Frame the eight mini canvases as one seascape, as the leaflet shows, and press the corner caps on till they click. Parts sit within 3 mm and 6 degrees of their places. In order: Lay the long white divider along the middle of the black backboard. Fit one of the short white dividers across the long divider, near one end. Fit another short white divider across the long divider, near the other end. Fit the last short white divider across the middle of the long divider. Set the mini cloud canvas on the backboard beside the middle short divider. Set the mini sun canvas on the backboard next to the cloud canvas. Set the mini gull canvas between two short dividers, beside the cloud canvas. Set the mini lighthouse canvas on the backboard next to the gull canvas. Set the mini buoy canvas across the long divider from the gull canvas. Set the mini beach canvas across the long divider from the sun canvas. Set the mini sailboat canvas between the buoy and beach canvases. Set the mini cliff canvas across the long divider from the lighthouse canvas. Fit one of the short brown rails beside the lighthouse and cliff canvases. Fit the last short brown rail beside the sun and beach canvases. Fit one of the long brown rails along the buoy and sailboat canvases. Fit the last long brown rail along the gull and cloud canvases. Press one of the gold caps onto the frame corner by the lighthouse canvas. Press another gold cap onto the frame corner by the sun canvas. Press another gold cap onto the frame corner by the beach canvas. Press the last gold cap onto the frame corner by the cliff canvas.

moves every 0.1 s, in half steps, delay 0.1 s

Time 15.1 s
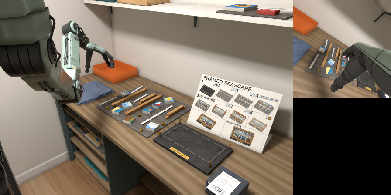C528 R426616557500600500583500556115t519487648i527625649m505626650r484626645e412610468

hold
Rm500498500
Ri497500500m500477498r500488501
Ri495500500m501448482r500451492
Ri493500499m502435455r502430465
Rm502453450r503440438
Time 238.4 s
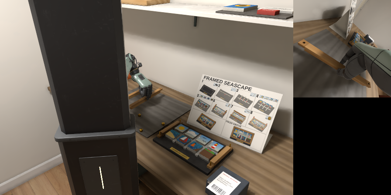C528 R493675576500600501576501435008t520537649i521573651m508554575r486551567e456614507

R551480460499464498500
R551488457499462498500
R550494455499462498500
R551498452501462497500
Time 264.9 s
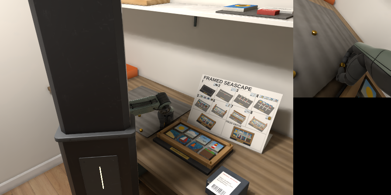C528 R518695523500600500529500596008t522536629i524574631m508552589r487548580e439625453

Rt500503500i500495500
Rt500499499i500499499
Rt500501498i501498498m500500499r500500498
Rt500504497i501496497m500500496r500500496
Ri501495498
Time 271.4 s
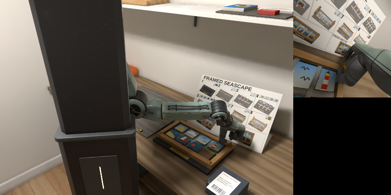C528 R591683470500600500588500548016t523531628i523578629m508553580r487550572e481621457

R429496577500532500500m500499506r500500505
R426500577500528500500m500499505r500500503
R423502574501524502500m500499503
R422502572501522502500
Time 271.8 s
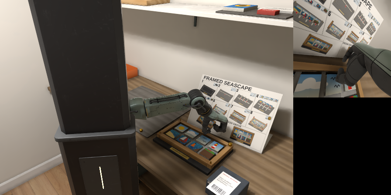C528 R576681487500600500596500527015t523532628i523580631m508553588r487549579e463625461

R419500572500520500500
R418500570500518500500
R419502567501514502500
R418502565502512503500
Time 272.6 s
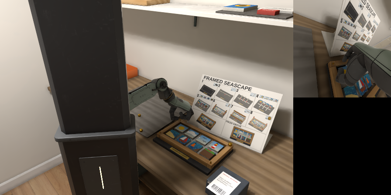C528 R539681516501600499600499503015t523532628i523580631m508552589r487549579e444626454

R411502558
R410502556502496503500
R407502555502494503500
R406502554500492504500
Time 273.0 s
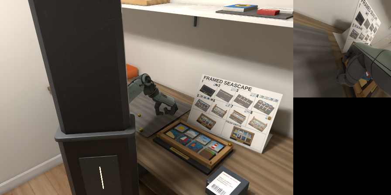C528 R519681529501600500600499503015t523532628i523580631m508552589r487549579e444626450

R405502552500488504500
R403504548500484504500
R406506545500482504500
R418508538500482504500
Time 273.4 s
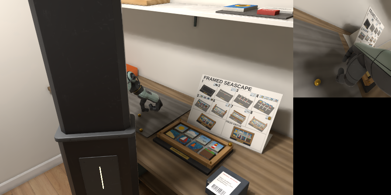C528 R498681540501600500599499511015t523532628i523580631m508552589r487549579e447626449

R434512529500484504500
R455516519499488503500
R474516510
R487510505500496504500
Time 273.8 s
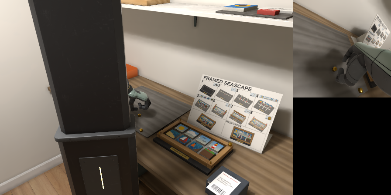C528 R483684546501600500598499522015t523532628i523580631m508552589r487549579e449626450

hold
hold
hold
R500522500
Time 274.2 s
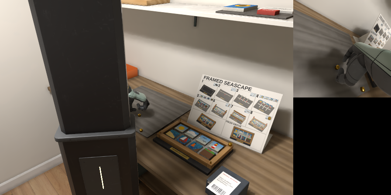C528 R481685547499600500597501523015t523532628i523580631m508552589r487549579e449626450

R499542503
R499540503
R498530501t499501501i500498500
R500520500t500505500i501495500
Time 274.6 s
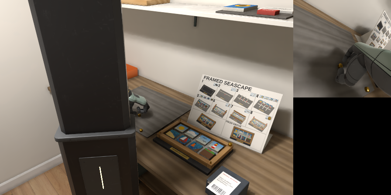C528 R481692547499600500597501523015t523532628i523580631m508552589r487549579e449626451

R500512500
R500506500t500504500i501495500
Ri500495500
Ri500495500
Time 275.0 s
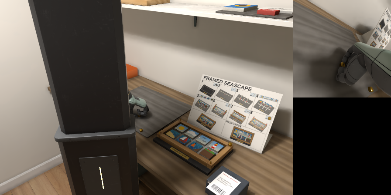C528 R481695547499600500597501523008t523537628i524575631m508552589r487549579e449626451

Rt500502500i501495500
Rt500499499i500499499
Rt500501498i500498498m500500499r500500499
Rt501504497i501496497m500500496r500500496
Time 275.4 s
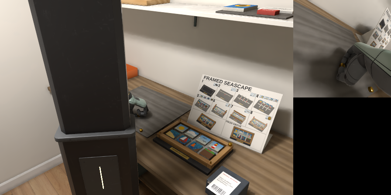C528 R481695547499600500597501524005t522537629i524571631m508552589r487549579e449626451

Rt501505498i501496498
R500496500t501505499i501495499m500500496r500500496
R500480500m500500496r500500497
R504462500t500505499m500500496r500500497
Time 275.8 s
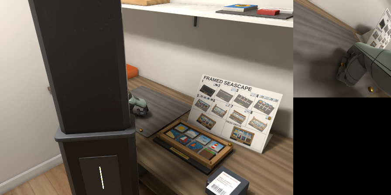C528 R481695547499600500597501524004t523538628i525571630m508552585r487549575e449626451

R524450502499498498500t500506498i501494497m500500496r500501497
R549446504499494498500m500500496r500501497
R576458500500490500500
R594476495500486500500m500501497r500501497
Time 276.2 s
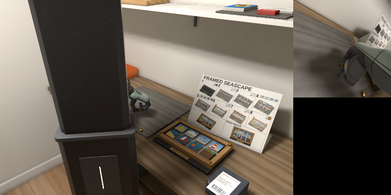C528 R487684548500600500597500526004t522538628i525570630m508552580r487549571e449626450

R599490485500486500500
R597498477501486497500
R593500470501486497500m500501499r500502499
R592500464501486497500
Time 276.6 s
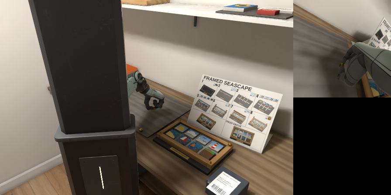C528 R508681545499600500593501536004t522538628i525570630m508553577r487550568e446626452

R590500456501486497500
R585502447501486497500
R577502442501486497500
R571500439499486498500
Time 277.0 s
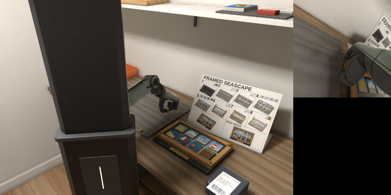C528 R528681536499600500588501547005t522538628i525570630m508554576r487552568e445626454

R558500444499490498500
R541504456501492497500
R524506470
R510508485
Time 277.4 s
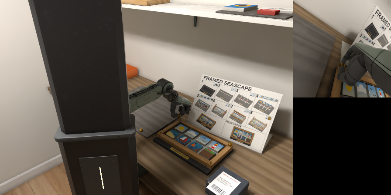C528 R541682524500600501584500554005t522538628i525570630m508554576r487552568e446626456

R502508496
R498506501t502506498
R498504501
R500502500
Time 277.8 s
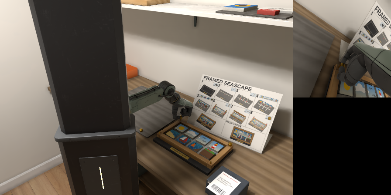C528 R542683522500600500584500555005t522538628i525570630m508554576r487552568e446626457

hold
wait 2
R500502500
R498504501497500499500
R498506501
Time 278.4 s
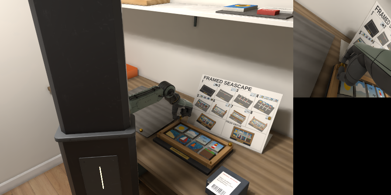C528 R542684522500600500584500555005t523538628i525570630m508554576r487552568e446626457

R500508500
R500508500
R500506500
R500504500
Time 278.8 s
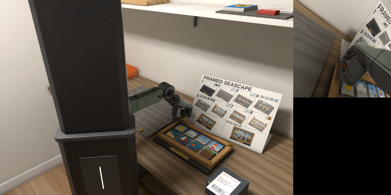C528 R542685522500600499584500555005t523538628i525570630m508554576r487552568e446626457

R500504500
hold
hold
R500506500
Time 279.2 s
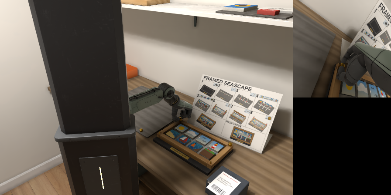C528 R542686522500600499584500555005t523538628i525570630m508554576r487552568e446626457

R499514498t501509497i501491496r500499500
R499516498t502512496i502489495
R499518498501500502500i502489495
hold
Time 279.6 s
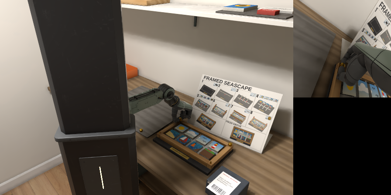C528 R542687522501600500584500555004t523538628i524570630m508554576r487551568e446626457

hold
hold
R500504500t501506498i501494498
R500496500t500501500i500499500
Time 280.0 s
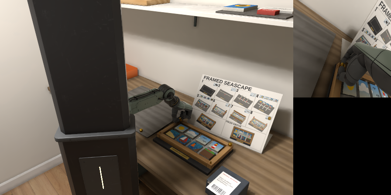C528 R542688522500600500584499555004t523538628i525570630m508554576r487551568e446626457

R500496500497500499500t500499500i500500499
Ri500501499
R500498500t500499499
R498496501t500500499i500499500
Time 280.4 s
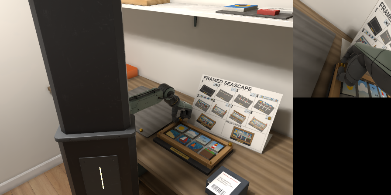C528 R542687522501600499584500555007t523537628i524571630m508554576r487551568e446626456

R492486507t500497500i500502500
R479478516500498500500t500493501i499509500m500499504r500499503
R460478534t500495501i499510500m500500507r500498507
R440484548501496502500t499498501i499506501m500500507r500497508
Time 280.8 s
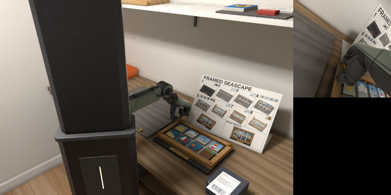C528 R539684525501600499583500555014t523532628i524577630m508553578r487551569e445626456

R426492556501496502500t499502500m500500507r500498507
R419498560500496500500m500499506r500499505
R416500559500496500500m500499505
R413500557501496502500
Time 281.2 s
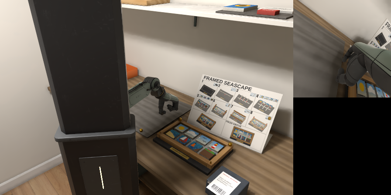C528 R522682537501600499582500557015t522533629i523580631m508553587r487548578e443626452

R411500553502494503500r500500501
R410500552502494503500
R410500549501494502500
R409500547
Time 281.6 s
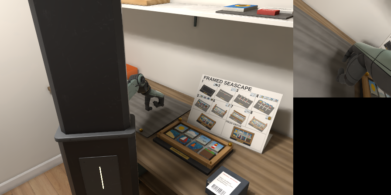C528 R502682549501600499580500560014t522533629i523580631m508552589r487548579e445625449

R407500546501496502500
R406502545501494502500
R405502543500494504500
R405500540500496504500
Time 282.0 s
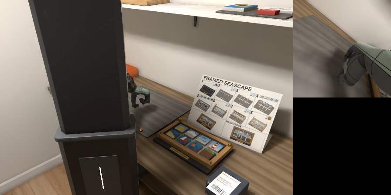C528 R481682558502600500578499563014t522533628i523580631m508552589r487548579e448626450

R403500537499496503500
R402502533499494503500
R402500533499494503500
R401500529499496503500
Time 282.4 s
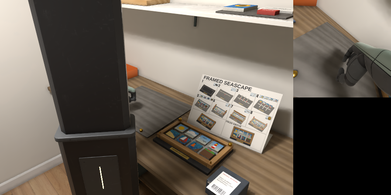C528 R459682566501600500576499565014t522533628i523580631m508552589r487548579e450626457

R400502527499496503500
R403504523499494503500
R416506518
R431510512499496503500
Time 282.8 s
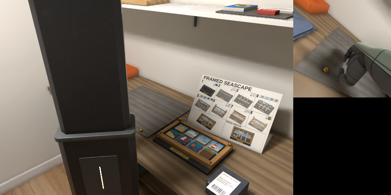C528 R438682572501600500574499568014t522533628i523580631m508552589r487548579e447626466

R454512508
R475512505
R489506501
hold
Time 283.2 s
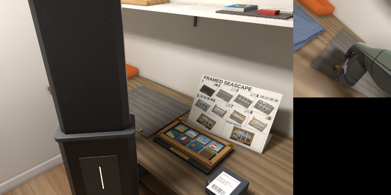C528 R429685573501600500573500569014t522533628i523580631m508552589r487548579e444625470

hold
hold
R501522502
R502542503
R501542502
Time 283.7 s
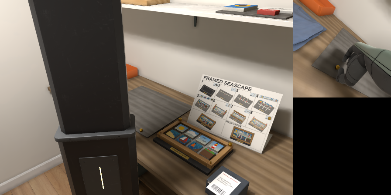C528 R429687573500600500573500569014t522533628i523580631m508552589r487548579e444625471

R500530500t500501500i500498500
R500520500t500505500i500495500
R500512500
R500506500i501495500
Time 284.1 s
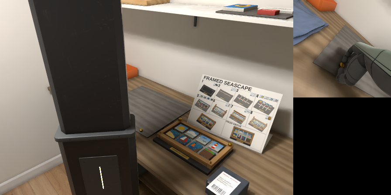C528 R429694573500600499573500569012t522534629i523578631m508552589r487548579e444625471

Ri501495500
Rt500501500i501495500
Rt500502500i500499500
Rt500499499i500499499
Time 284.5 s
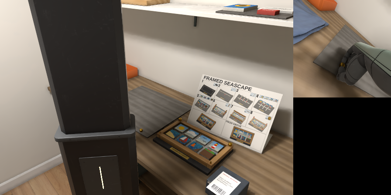C528 R429695573500600500573500569006t522538629i524572631m508552589r487548579e444625471

Rt500501498i500497498m500500498r500501498
Rt501503498i501494497m500500496r500500496
Ri501495498
R500496500t501505498i501495498m500500496r500500496
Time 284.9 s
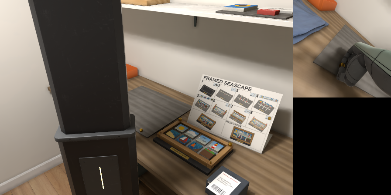C528 R429695573500600500573500569005t522538628i524571630m508553587r487549578e444625471

R500480500t501506498m500500496r500500497
R502462499m500500496r500500497
R515440498500504500500m500500496r500501497
R531428494500510500500t500505499m500500496r500501497
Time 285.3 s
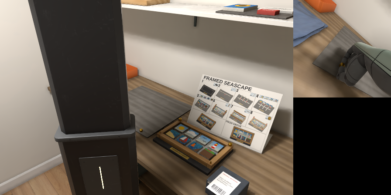C528 R429691573500600500573500569004t523538628i524571630m508553582r487548573e444625471

R559438487500512500500
R586454481500512500500i501495498m500501497r500501497
R600468477
R602480474499498498500
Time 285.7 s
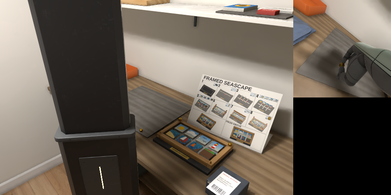C528 R441677571499600500578500563004t522538628i524571630m508553578r487549570e447626466

R600488470499488498500m500501499r500502499
R598492470501480497500
R591496469501474497500
R581496468502474499500
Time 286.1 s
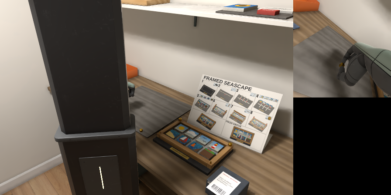C528 R464674565499600500572501569005t522539628i525571630m508554576r487552568e450626455

R573498467502474499500
R569498468501474497500
R566498467501474497500
R564498463501474497500
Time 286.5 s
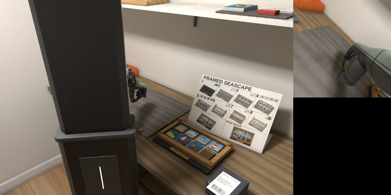C528 R481673558499600500556501583005t522539628i525571630m508554576r487552568e447625447

R563500457499476498500
R562500455499478498500
R562500451499480498500
R562498444499482498500
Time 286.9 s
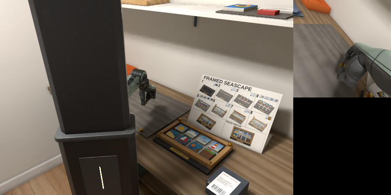C528 R495673549500600500540500592005t522539628i525571630m508554576r487552568e442625447

R561498438500486500500
R560500427
R556502417497502499500
R550500409497514499500
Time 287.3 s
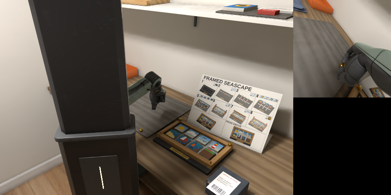C528 R509673535499600501530499595005t522539628i525571630m508554576r487552568e438625450

R539500406497524499500
R524502413497532499500
R514504423496538498500
R505504433496538498500
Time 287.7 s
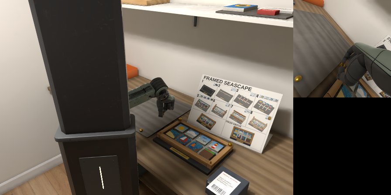C528 R518673515499600501545499589005t522539628i525571630m508554576r487552568e430624450

R496506440497538499500
R487508445497538499500
R480512449497538499500
R475518457497534499500
